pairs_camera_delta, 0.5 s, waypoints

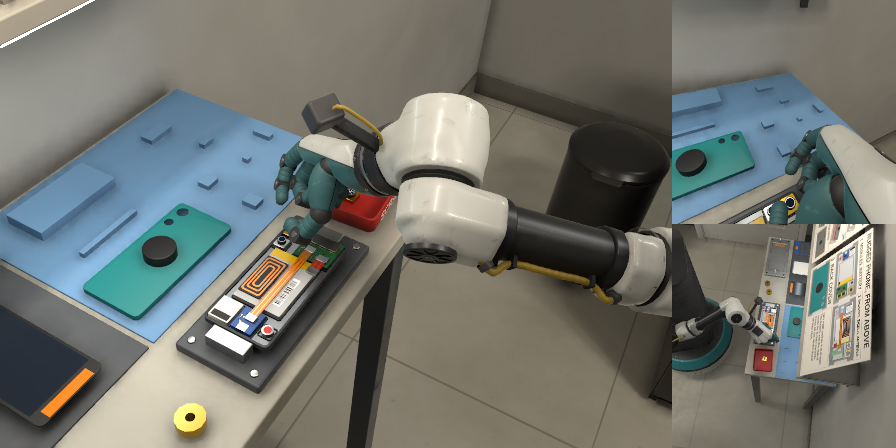R -56 -5 738, -55 69 47, -25 -67 70, 16, tips 17 25 106, 17 69 108, 6 43 74, -10 42 64, -21 39 59. Base. Camera 548, 5 -73 -68

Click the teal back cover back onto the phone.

position x=-129 y=+13 z=-19 rotation rx=-0.7 ry=-13.2 rz=-8.1 grip=+12 thumb thumb_x=-1 thumb_y=-8 thumb_z=+0 index index_x=-1 index_y=+8 index_z=+0 middle middle_x=+0 middle_y=+0 middle_z=+0 ring ring_x=+0 ring_y=-1 ring_z=+1 little little_x=+0 little_y=+0 little_z=+0 | base forward=+0 left=+0 turn_left=+0.0
